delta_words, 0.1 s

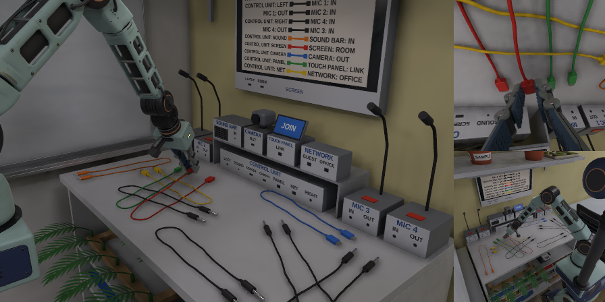R -114 436 1164, 24 82 52, -91 1 41, 19. Base. Camera 1309, 0 32 95, 100 0 0

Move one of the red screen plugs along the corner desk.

R left 38 up 23 near 16 tipnear 1 ccw 8 close 19 B500500500
